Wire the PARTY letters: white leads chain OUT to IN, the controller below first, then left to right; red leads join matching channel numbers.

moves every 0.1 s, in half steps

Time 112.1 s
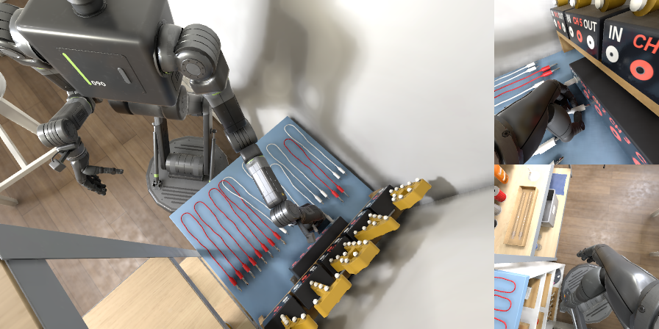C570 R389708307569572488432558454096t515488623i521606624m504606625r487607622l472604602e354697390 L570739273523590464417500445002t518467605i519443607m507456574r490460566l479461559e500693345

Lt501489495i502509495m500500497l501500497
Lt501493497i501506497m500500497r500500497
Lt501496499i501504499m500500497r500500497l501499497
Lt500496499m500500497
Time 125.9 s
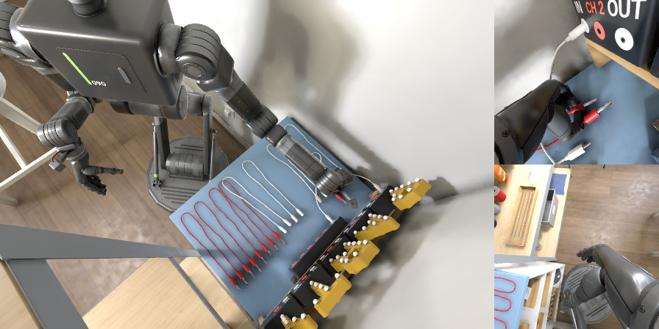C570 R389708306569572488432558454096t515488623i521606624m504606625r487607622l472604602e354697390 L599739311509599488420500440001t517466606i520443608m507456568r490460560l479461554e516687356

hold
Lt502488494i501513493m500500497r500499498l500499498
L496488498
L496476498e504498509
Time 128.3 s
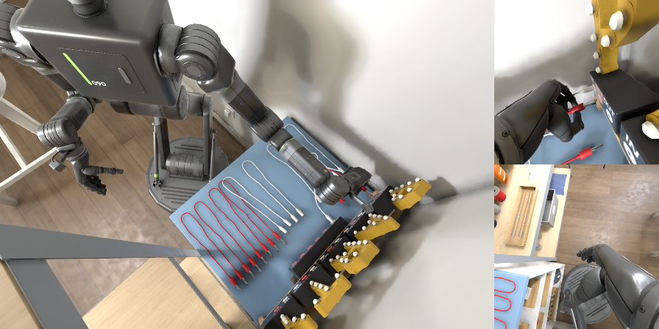C570 R389708307569572488432558454096t515488623i521606624m504606625r487607622l472604602e354697390 L610716306544589491436524427001t517465606i518443608m507455562r490458556l478458551e520684351

L508496490
L506494491
hold
hold
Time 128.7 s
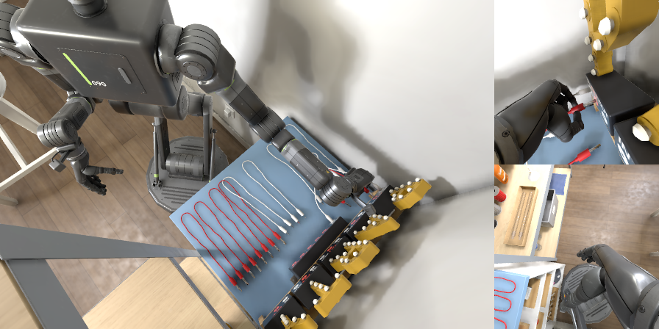C570 R389708306569572488432558454096t515488623i521606624m504606625r487607622l472604602e354697390 L612716304544589491435524428001t517465606i518443608m507455562r490458556l478458551e522683350

hold
L496492498t503480488i504520486m500500501l501500501
L495486496t505471479i507527477
L495480496t505471478i507527476r500499500
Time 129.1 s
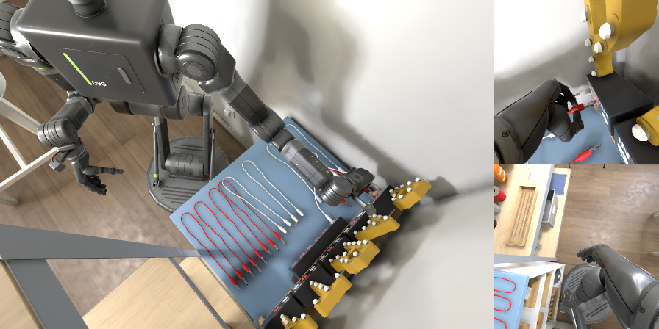C570 R389708307569572488432558454096t515488623i521606624m504606625r487607622l472604602e354697390 L611714304544589491435524428000t517464605i519443608m507455563r490458556l478458551e522683350

L496480493t505471478
L498488494
L503496493m500500499
L507498488
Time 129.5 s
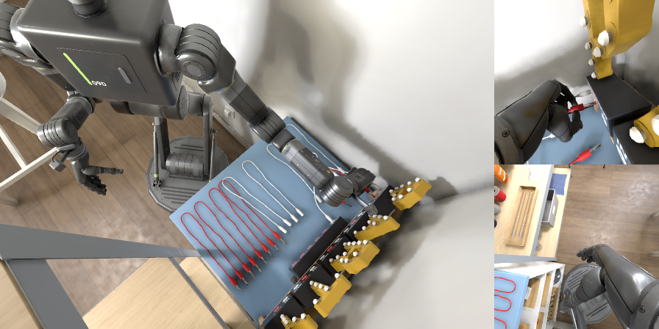C570 R389708307569572489432558454096t515488623i521606624m504606625r487607622l472604602e354697390 L612713304544590491435524428000t516463605i518442608m507455563r490457556l478458551e522683350

L512496482
L512496482
L511494483
L511496483
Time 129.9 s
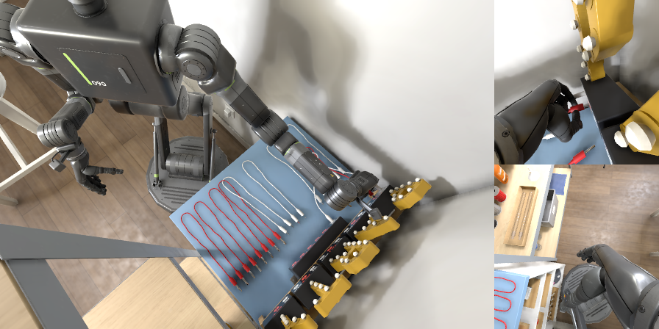C570 R389708306569572489432558454096t515488623i521606624m504606625r487607622l472604602e354697390 L614713301543590491435524428000t515463605i518442608m507455562r490457556l478458551e523681346

L511496483
L511494481
L513494479
L512496482
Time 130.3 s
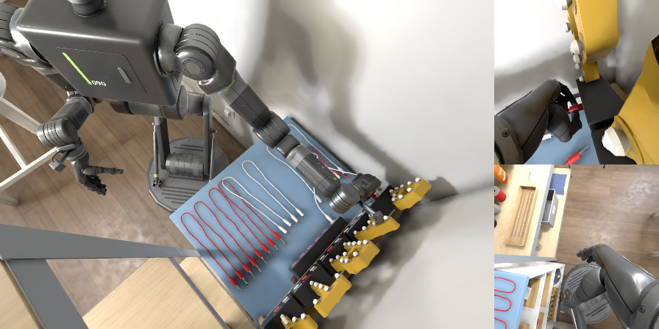C570 R389708306569572489432558454096t515488623i521606624m504606625r487607622l472604602e354697390 L616713299544590491435524428000t515463605i518442608m507455562r490457556l478458551e525679343

L507496486
Lt508474480l500500499
hold
hold
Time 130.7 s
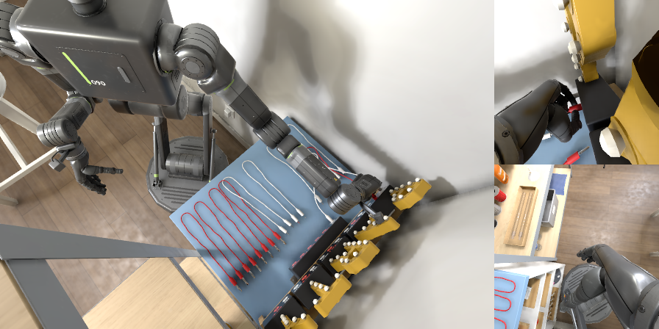C570 R389708307569572488432558454096t515488623i521606624m504606625r487607622l472604602e354697390 L616714299544590491435524428000t515463604i518442608m507455562r490457556l478458551e525679342

L499496496
L494496502
L492496503
hold
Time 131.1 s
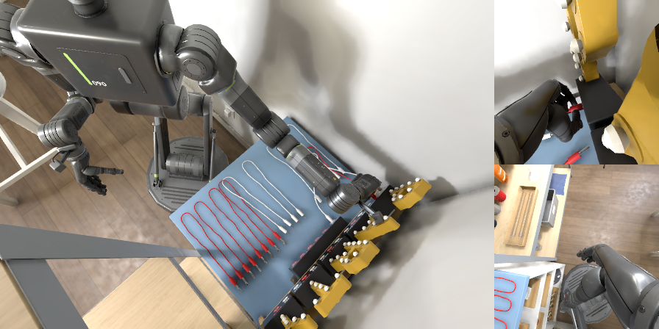C570 R390708306569572488432557454096t515488623i521606624m504606625r487607622l472604602e355697390 L616714299544589491435524428000t516463605i518442608m507455562r490457556l478458551e524679343

hold
hold
L493496500
hold
L494496502
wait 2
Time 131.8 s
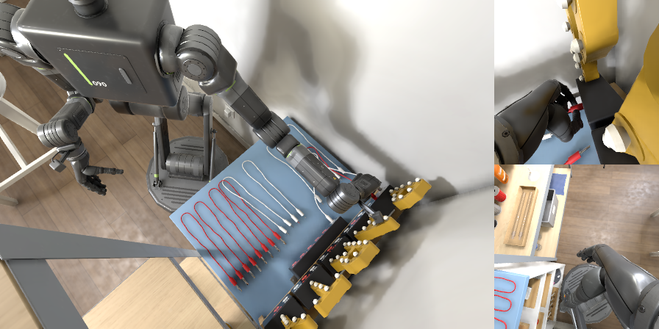C570 R389708306569572489432558454096t515488623i521606624m504606625r487607622l472604602e354697390 L616714299544590491435524428000t517463605i518442608m507455562r490457556l478458551e524680344

L497496499
hold
hold
hold
Lt503482489i504520488
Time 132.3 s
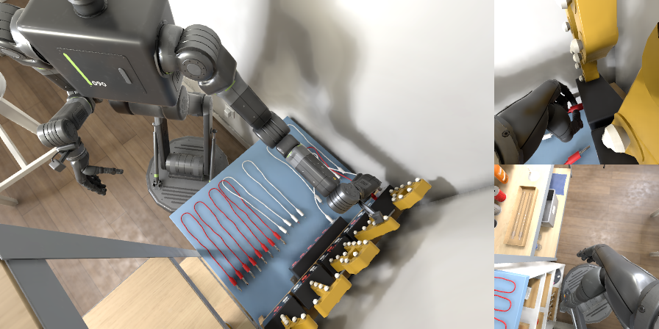C570 R389708306569572489432558454096t515488623i521606624m504606625r487607622l472604602e354697391 L616714299544590491435524428000t517463605i518442608m507455562r490457556l478458551e524680344

Lt501497499i501504499
Lt500501500i500499500
Lt500501499
Lt500501499i499499499
Lt500502499i500499499
Lt500504500i500497499
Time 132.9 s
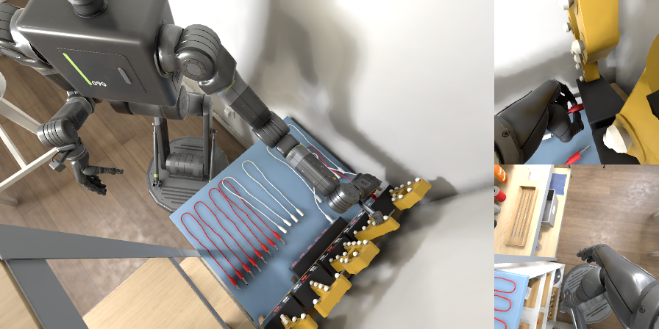C570 R389708306569572489432558454096t515488623i521606624m504606625r487607622l472604602e354697390 L616713299544589491435524428003t517466605i518439608m507455562r490457556l478458551e524680344

Li500497499
Lt500502500m500500501
Lt501500500i499500500m500501505r500500503l500501501
L496494498t501500501i500501500m500502507r500502506l501502505
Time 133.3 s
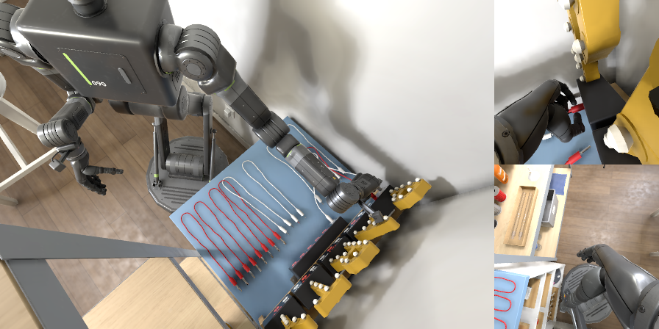C570 R389708307569572489432558454096t515488623i521606624m504606625r487607622l472604602e354697390 L616713299544589491435524428008t516469605i518436607m507455563r490457556l478458551e524680344

L490488499m500501507r500501504l500502504
L479480502m500500506l501502504
L463474503498496501500r500502504l501501504
L445474501495494503500m500500503l501500504
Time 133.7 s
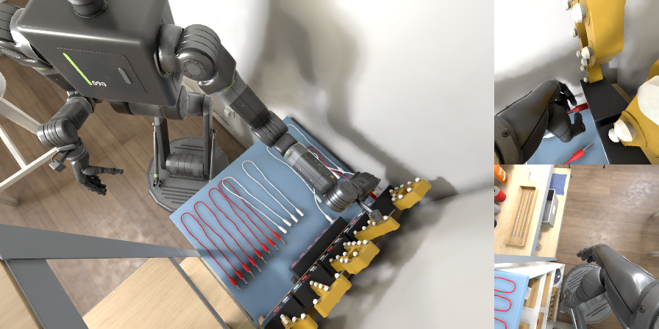C570 R389708306569572489432558454096t515488623i521606624m504606625r487607622l472604602e354697390 L613711299544589491435524428007t517469606i518437607m507457572r490458561l478461555e523681345

L422486495490490507500
L412506491486486507500r500500502
L423532493484482508500l500500501
L447558497482482509500
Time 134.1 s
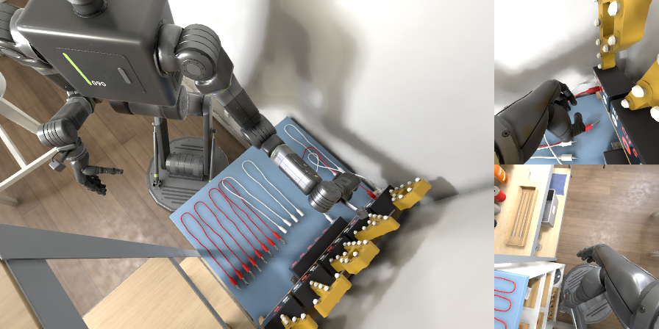C570 R389708306569572489432558454096t515488623i521606624m504606625r487607622l472604602e354697390 L596711299540590486441514420007t517469606i518437607m507457574r490460566l479461559e513687346

L475580502484484508500e473514496
L494586506486486507500e484508498
L504572509487488506500e494502499
L506546508491492504500e496500498
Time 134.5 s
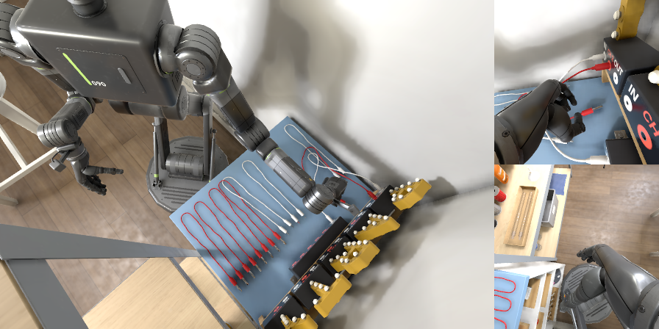C570 R389708306569572488432557454096t515488623i521606624m504606625r487607622l472604602e354697390 L593728300537591480450502414007t517469606i518437607m507457574r490460566l479461559e509690345

L503518505
hold
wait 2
L499498498
L500498500
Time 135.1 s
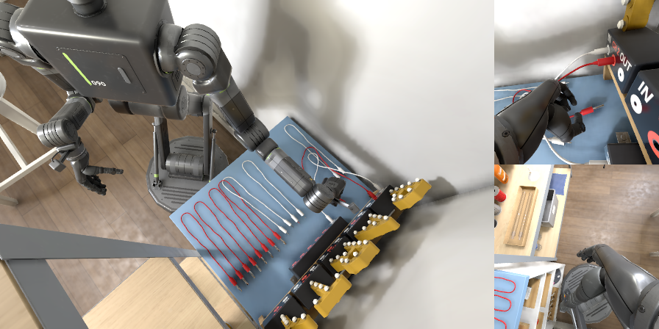C570 R389708307569572489432558454096t515488623i521606624m504606625r487607622l472604602e354697390 L594730300537591479451500413007t517469606i518437607m507457574r490460566l479461559e509690345

hold
hold
hold
L504506495t500501500i500498500
L511514491500502500500
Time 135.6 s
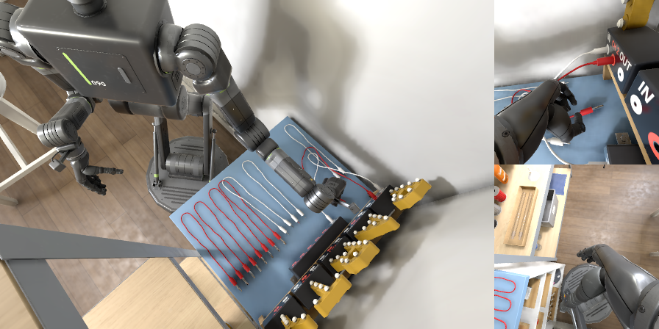C570 R389708307569572488432558454096t515488623i521606624m504606625r487607622l472604602e354697390 L595731300537591479451500413008t517470606i518436607m507457574r490460566l479461559e509689345

L516522487
L516526487500502500500t500501500
L512526492
L507520496
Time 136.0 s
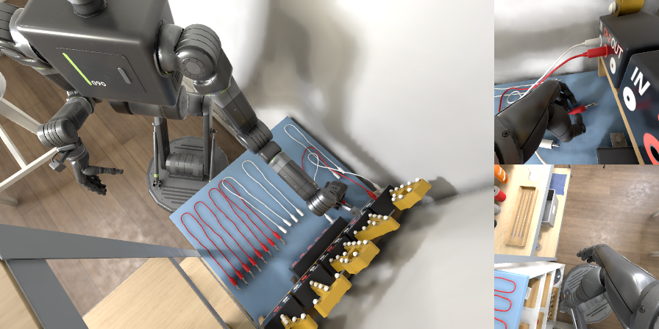C570 R389708306569572489432558454096t515488623i521606624m504606625r487607622l472604602e354697390 L598737298536591479450500413010t517471606i518435607m507457574r490460566l479461559e511688342

L502514496
L499512496
hold
hold
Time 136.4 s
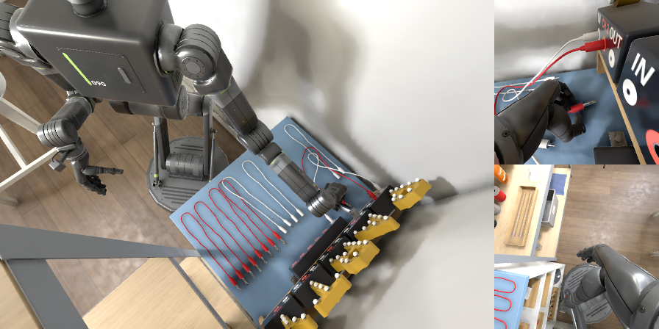C570 R389708306569572488432558454096t515488623i521606624m504606625r487607622l472604602e354697390 L599739298537591479450500414010t517471606i518435607m507457574r490460566l479461559e512687341

hold
Lt500495500i500504500
hold
Li500505500
Li500505500
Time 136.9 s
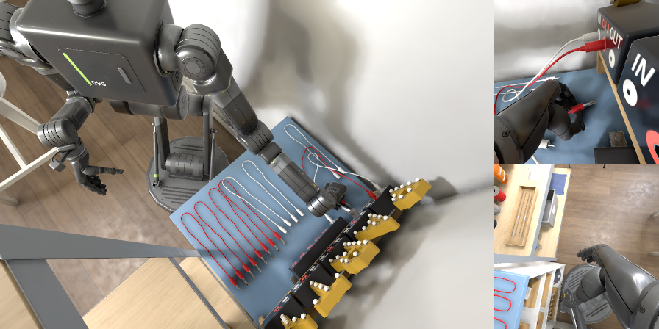C570 R389708306569572489432558454096t515488623i521606624m504606625r487607622l472604602e354697390 L599739298537591479450500414003t517466606i518439608m507457574r490460566l479461559e512687341

Lt500499500
Lt500501499i500502499
Lt501496497i501505497m500499498r500499498l500500498
Lt501490494i502509494m500500497r500500497l501500497
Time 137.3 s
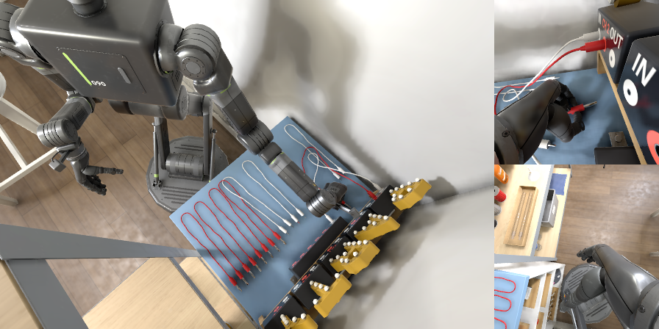C570 R389708306569572489432558454096t515488623i521606624m504606625r487607622l472604602e354697390 L599739298536591479450500414002t518466605i518442607m507456573r490460565l478461558e512687341

Li502509495m500500497
Lt501489495i502511495m500500497r500500497l501499497
Lm500500497r500500497
Lt501489495m500500497l500500498
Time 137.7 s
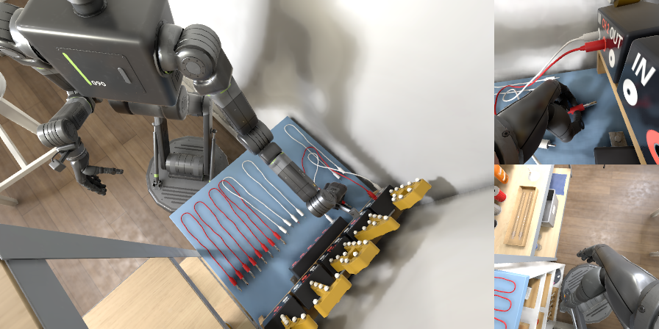C570 R389708306569572488432558454096t515488623i521606624m504606625r487607622l472604602e354697390 L599739298537591479450500414001t518465605i518443607m507457569r490460562l479460555e512687341

Lm500500497r500500497l500500498
L497496499m500500497l500500498
L494490502
L489480505m500500497r500499498l500499498
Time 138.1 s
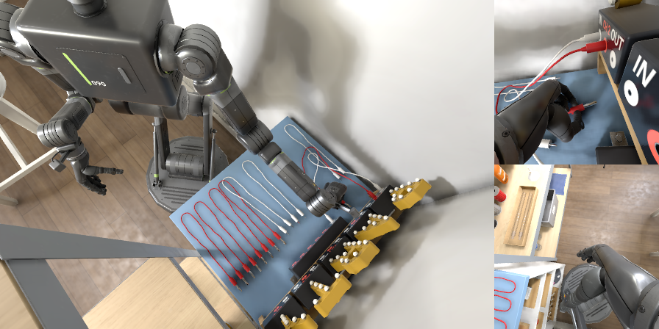C570 R389708306569572489432558454096t515488623i521606624m504606625r487607622l472604602e354697390 L598739298536591479450500414001t518465606i518443607m507457566r490460559l479460553e511687341

L482464509500502500500
L475448512
L464432514498504501500m500499499r500499499l500499499
L454420514498508501500e482516538
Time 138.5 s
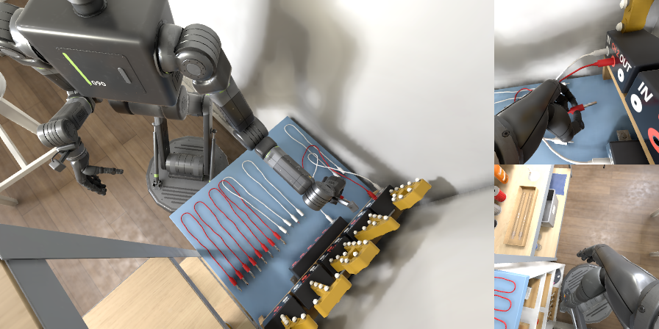C570 R389708306569572489432558454096t515488623i521606624m504606625r487607622l472604602e354697390 L592727301536591477448499415001t518465606i518443607m507456563r490459557l478459551e508690346

L447416511499510503500e484514537
L442422503498512504500i502511494m500499500r499499499e485512527
L433450482498512504500e476512511
L427478462497510502500e469512497
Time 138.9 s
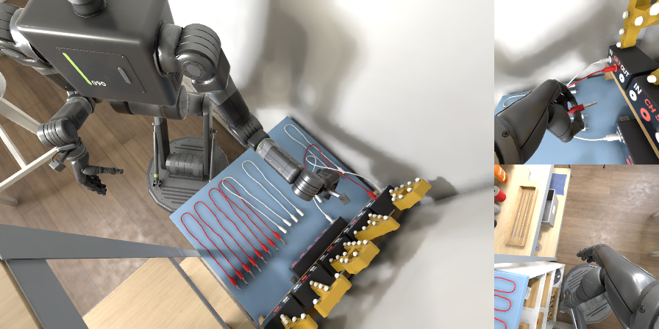C570 R389708307569572488432558454096t515488623i521606624m504606625r487607622l472604602e354697390 L582715301532591473442497419001t518465606i518443607m507455563r490458556l478458551e504693352

L419502444498510504500e462512487
L419516436498512504500
L428534432498512504500
L444546431497510502500
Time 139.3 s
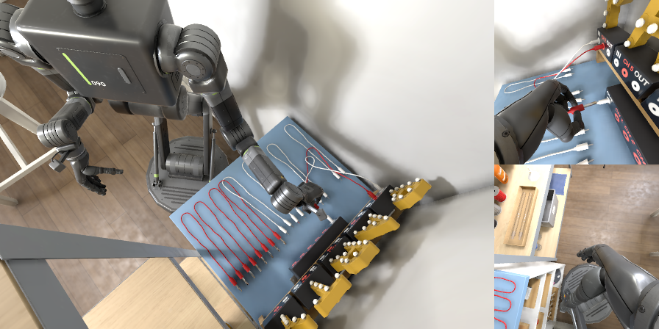C570 R389708306569572489432558454096t515488623i521606624m504606625r487607622l472604602e354697390 L565719287527591469435493424002t518465606i518443607m507455563r490458556l478458551e496695348

L459558431497510502500
L469562436498510504500
L483556449
L493542461498504501500
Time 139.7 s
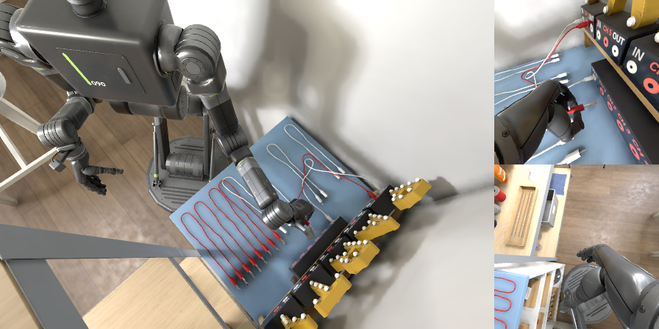C570 R389708306569572489432558454096t515488623i521606624m504606625r487607622l472604602e354697390 L559731276524591467431491428002t518465606i518443607m507455563r490458556l478458551e492695342

L499528474e508496487
L503516486
L503506493
hold
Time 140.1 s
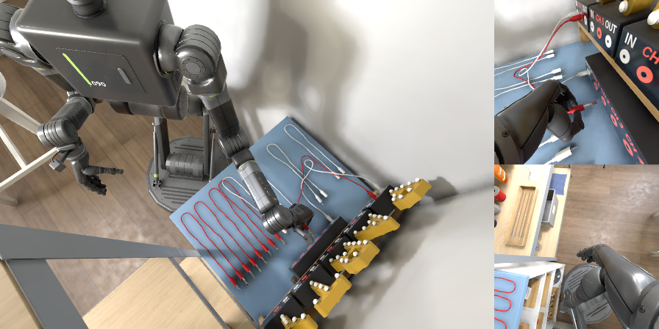C570 R389708306569572489432558454096t515488623i521606624m504606625r487607622l472604602e354697390 L560735273524591466431491428002t518465606i518443607m507455563r490458556l478458551e493694340

hold
hold
L501498494500498500500
L507498488
L509498484500496500500
